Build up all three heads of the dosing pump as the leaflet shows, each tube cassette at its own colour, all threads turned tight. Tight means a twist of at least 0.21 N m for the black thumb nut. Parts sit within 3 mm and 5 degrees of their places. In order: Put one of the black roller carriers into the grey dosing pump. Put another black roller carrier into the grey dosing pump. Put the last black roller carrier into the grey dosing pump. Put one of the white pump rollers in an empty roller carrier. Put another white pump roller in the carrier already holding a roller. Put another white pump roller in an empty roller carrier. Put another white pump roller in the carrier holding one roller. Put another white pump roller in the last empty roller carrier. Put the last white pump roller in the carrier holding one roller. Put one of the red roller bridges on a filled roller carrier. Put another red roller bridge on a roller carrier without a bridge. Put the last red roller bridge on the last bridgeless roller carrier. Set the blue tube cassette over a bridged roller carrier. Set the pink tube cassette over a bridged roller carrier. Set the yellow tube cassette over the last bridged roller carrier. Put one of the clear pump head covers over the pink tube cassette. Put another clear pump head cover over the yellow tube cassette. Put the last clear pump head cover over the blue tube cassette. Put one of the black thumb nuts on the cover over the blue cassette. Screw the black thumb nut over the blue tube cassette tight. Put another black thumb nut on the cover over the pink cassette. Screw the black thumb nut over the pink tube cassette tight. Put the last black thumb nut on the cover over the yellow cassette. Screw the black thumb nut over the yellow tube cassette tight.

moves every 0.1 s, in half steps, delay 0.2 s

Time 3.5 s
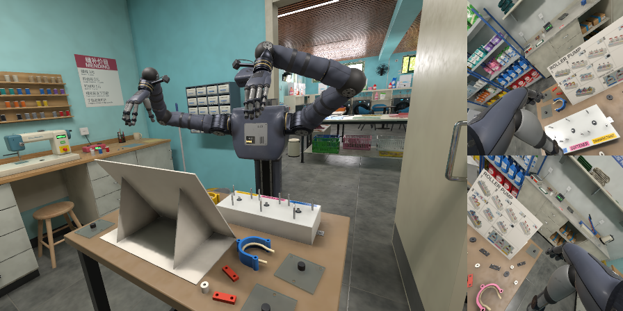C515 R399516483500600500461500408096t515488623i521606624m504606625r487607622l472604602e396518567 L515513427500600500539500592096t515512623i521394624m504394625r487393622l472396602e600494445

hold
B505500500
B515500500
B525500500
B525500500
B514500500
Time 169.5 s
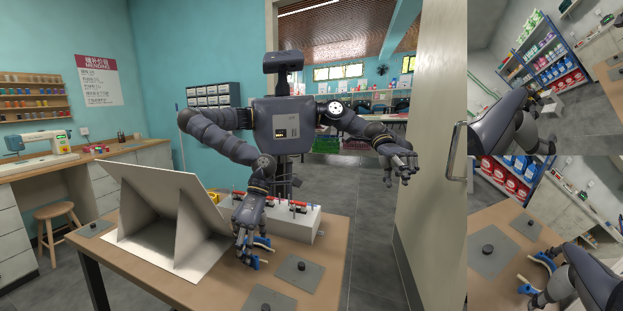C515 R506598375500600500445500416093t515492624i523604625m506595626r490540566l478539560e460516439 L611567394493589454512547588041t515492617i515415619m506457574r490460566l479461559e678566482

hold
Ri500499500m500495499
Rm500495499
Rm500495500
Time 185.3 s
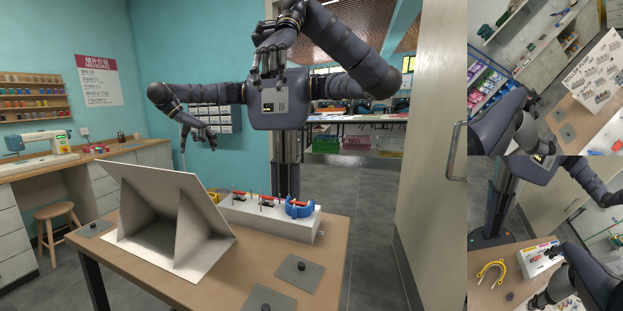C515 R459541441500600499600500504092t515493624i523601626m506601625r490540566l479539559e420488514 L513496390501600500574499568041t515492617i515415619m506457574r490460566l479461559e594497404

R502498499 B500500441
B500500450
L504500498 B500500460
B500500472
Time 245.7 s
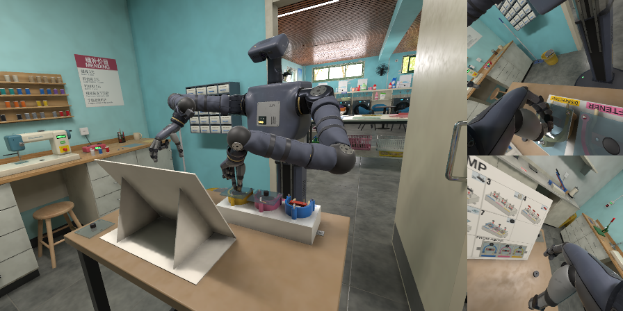C515 R428552462500600500411500454088t515495624i524598626m506598625r490540566l478539559e421498549 L498577432500600500526500403011t515468625i524442626m506443626r490457556l478458551e575550408

hold
Lt501492498i499504499m500503499
Lt499500500i500500501m500501500
Lt500502500i500499500m500498500
Lt500503500i500497500m500497500
Lt500503500i500496500m500496500
Lt500507500i500491500m500491500r500501502l500501501
Lt500508500i500490500m500490500r500500504l501502505
Lt501508500i500491500m500491500r500501504l500501503
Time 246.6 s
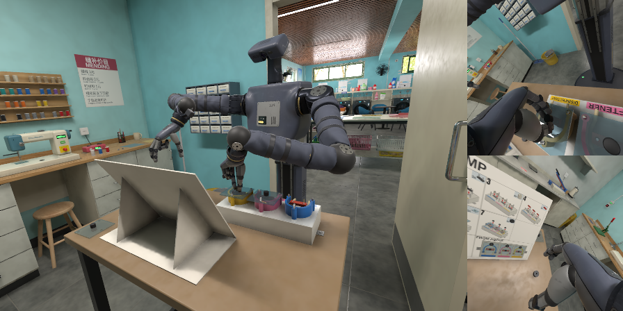C515 R428552462500600500411500454088t515495624i524598626m506598625r490540566l478539559e421498549 L498577432500600500526500403016t514470625i524439625m506438626r490457556l478458551e575550408

Li500494500r500502506l501501506
Lm500497500r500502505l500501504
R500498500 L500502500t500499500i500499500m501500500r500501505l501501505
R500496500 L501498502t500493499i500502500m500502499l500501502
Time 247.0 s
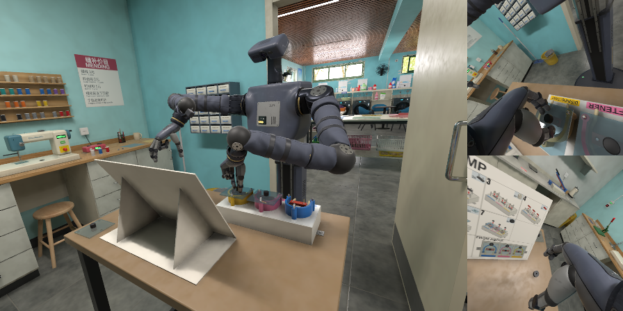C515 R428552462500600500411500454088t515495624i524598626m506598625r490540566l478539559e421498549 L498577432500600500526500403031t515477624i524430625m506430625r490459563l479460557e575550408

R500494500 L501488502500498500500t501487498i499505499m500505499r500500499l500500498
R500492500 L500474500500496500500t501484496i499507498m499507498r500500497l501500497
R500490500t500509500i500493500m500492500 L500454500500490500500i499506499
R500490500t500512500i500489500m500488500 L500434500500482500500t499508502i501498501m500499501r500500502l500500502
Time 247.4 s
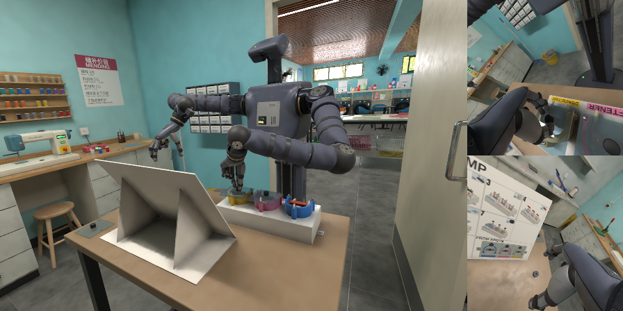C515 R428551462500600500411500454088t515495624i524598626m506598625r490540566l478539559e421498549 L498575432500600500527500404016t516466623i523435624m506435624r490459564l479461557e575550407

R501490502t500512500i500490500m500488500 L499418498500474500500t499512503r500500502l500500502
R501488502t500511500i500490500m500488500 L497404499500468500500
R500486500t500511500i500489500m500488500 L497394499500466500500r500500501l500500501
R500486500t500511500i500489500m500488500 L497392499500466500500
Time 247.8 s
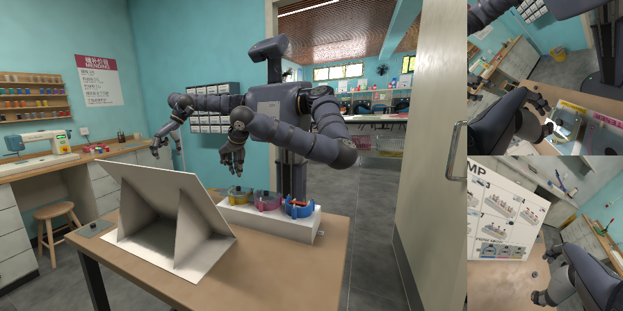C515 R428549462500600500411500454058t515510625i524584626m506582626r490540566l478539559e421497550 L497555432500600500547500412024t515473624i524433625m506434625r490459565l479461559e575544404

R500486500t500510500i500489500m500488500 L495394498500466500500
R500488500t500509500i500494500m500495500 L492394498500466500500
R500490500t500502500i500494500m500495500 L489392497500464500500
R500492500t500503500i500495500 L486394496500464500500
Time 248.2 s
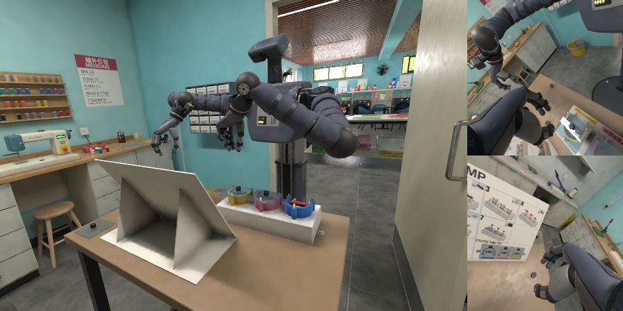C515 R428546462500600500411500454035t515521625i524573626m506570626r490540566l478539559e422496550 L496535432500600499565499424025t515473624i524433625m506434625r490460566l479461559e572533401

Ri500497499m500498499 L481396494500466500500
R500502500t500508499i500495499m500496499r500500499l501500499 L475398491500466500500
R500506500t500502500i500499500m501500500r500500501l501500500 L458408482500464500500
Rm500501500 L439428472500464500500
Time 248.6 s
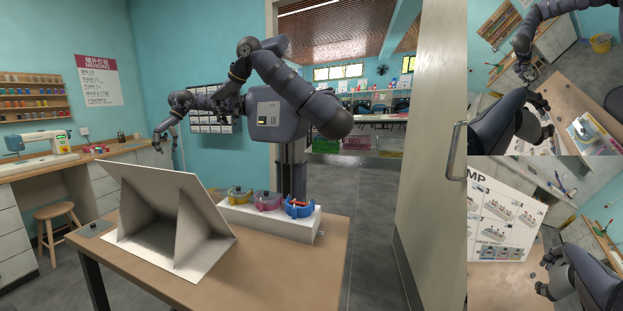C515 R428546462500600500411500454025t515526624i524567625m506567625r490540565l479539559e422495550 L491510430500600499585499447025t515473624i524433625m506434625r490460566l479461559e565518399

R500504500i500502500r500500501 L437446452500466500500
Ri500501500m500501500 L455456429500466500500
L483472411499466503500
L510496406499466503500
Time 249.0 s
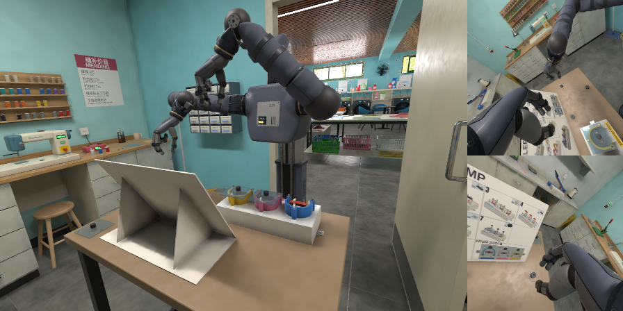C515 R428546462500600500411500454028t515525625i524568625m506568625r490540566l479539559e422496550 L481499420501600500594499467025t515473624i524433625m506434625r490460566l479461559e558505401

L520526421498468501500e546510484
L515554453498472501500
L506562478498478501500
L501548493500484500500
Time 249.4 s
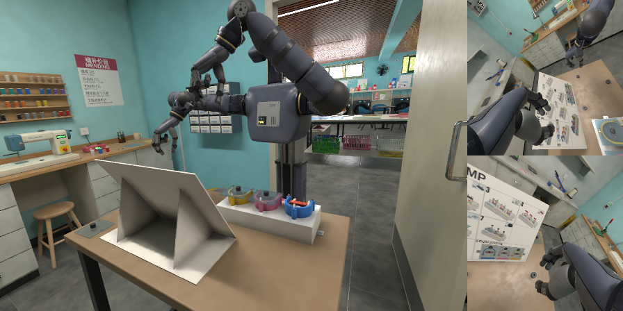C515 R428546462500600500411500454028t515525625i524568625m506569625r490540566l479539559e422496550 L483503404500600500600500490025t515473624i524433625m506434625r490460566l479461559e566507398

L500528500500490500500
L499512503
hold
hold
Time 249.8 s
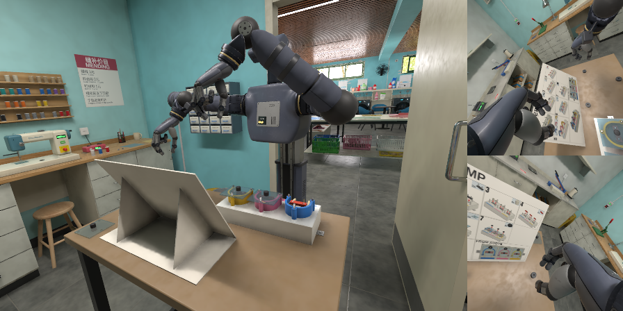C515 R428546462500600500411500454028t515525625i524568625m506569625r490540566l479539559e422496550 L483510404500600500600500498025t515473624i524433625m506434625r490460566l479461559e569511398

B500500503
L500500500 B500500513
B500500528
R504498498 L505500497500498500500 B500500543
